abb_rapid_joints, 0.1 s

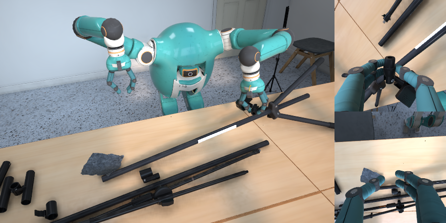R joints 32 126 15 102 -54 96 118, 421 -382 258, 0 0 -100, 0 100 0, 22, tips 0 -20 146, 12 19 146, -12 19 146. L joints 128 52 -79 88 -88 100 -67, 577 122 146, 11 20 -97, -64 -73 -23, 17, tips 0 17 145, 12 -16 146, -12 -19 146. Torso joints 328. Camera 1230 -389 697, -80 18 -58, 25 97 -6
T_ROB_R: MoveAbsJ [32.4,126.2,15.3,102.2,-53.8,95.7,117.8], vmax, fine, tool0;
T_ROB_R: g_MoveTo 22.0;
T_ROB_R: Set_thumb [0.0,-20.3,145.5];
T_ROB_R: Set_index [11.5,18.7,146.4];
T_ROB_R: Set_middle [-11.5,18.7,146.4];
T_ROB_L: MoveAbsJ [128.2,51.8,-79.1,88.2,-88.0,99.8,-67.0], vmax, fine, tool0;
T_ROB_L: g_MoveTo 17.0;
T_ROB_L: Set_thumb [0.0,16.8,144.5];
T_ROB_L: Set_index [11.5,-16.1,145.6];
T_ROB_L: Set_middle [-11.5,-18.5,146.1];
Set_torso [327.9];

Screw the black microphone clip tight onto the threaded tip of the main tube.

T_ROB_R: g_MoveTo 22.5;
T_ROB_R: Set_thumb [0.0,-20.6,145.6];
T_ROB_R: Set_index [11.5,19.5,146.5];
T_ROB_R: Set_middle [-11.5,19.5,146.5];
T_ROB_L: MoveAbsJ [126.6,55.8,-78.6,89.5,-91.8,96.2,-87.4], vmax, fine, tool0;
T_ROB_L: g_MoveTo 2.4;
T_ROB_L: Set_thumb [0.0,-10.7,129.7];
T_ROB_L: Set_index [11.5,4.8,136.7];
T_ROB_L: Set_middle [-11.5,4.5,136.2];
